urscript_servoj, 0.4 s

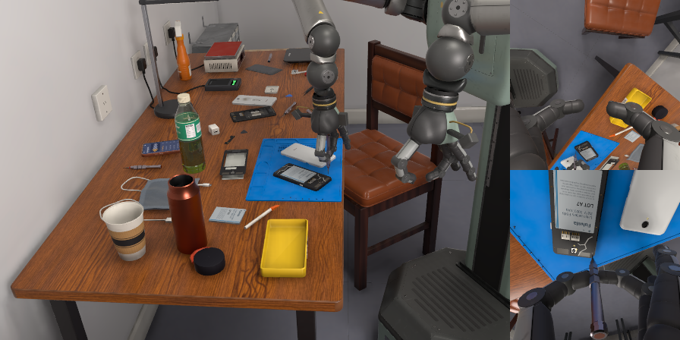R joints 109 30 -117 119 -65 9 -43, 437 -120 66, -4 4 -100, -78 -62 1, 5, tips 0 -13 129, 23 81 144, 0 10 131, -23 81 144. L joints 137 55 -123 125 -77 14 -25, 473 287 217, 18 1 -98, 98 -2 18, 26, tips 0 23 129, 23 -102 129, 0 -21 131, -23 -102 129. Torso joints 630. Base. Camera 1066 995 770, -30 -81 -49, -92 39 -8
servoj([1.9010, 0.5288, -2.0477, 2.0683, -1.1308, 0.1486, -0.7457]) # right
rq_move(245) # right
set_thumb([0.000, -0.013, 0.129]) # right
set_index([0.023, 0.081, 0.144]) # right
set_middle([0.000, 0.010, 0.131]) # right
set_ring([-0.023, 0.081, 0.144]) # right
servoj([2.3905, 0.9628, -2.1523, 2.1853, -1.3425, 0.2528, -0.4421]) # left
rq_move(202) # left
set_thumb([0.000, 0.023, 0.129]) # left
set_index([0.023, -0.102, 0.129]) # left
set_middle([0.000, -0.021, 0.131]) # left
set_ring([-0.023, -0.102, 0.129]) # left
set_torso([0.630])
set_base([0.000, 0.000, 0.0000])

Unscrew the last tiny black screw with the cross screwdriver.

servoj([1.8391, 0.5539, -1.9643, 2.0965, -1.1917, 0.0660, 0.2293]) # right
rq_move(255) # right
set_thumb([0.000, 0.008, 0.112]) # right
set_index([0.023, 0.082, 0.144]) # right
set_middle([0.000, -0.023, 0.098]) # right
set_ring([-0.023, 0.082, 0.144]) # right
rq_move(201) # left
set_thumb([0.000, 0.024, 0.129]) # left
set_base([0.000, 0.000, 0.0001])
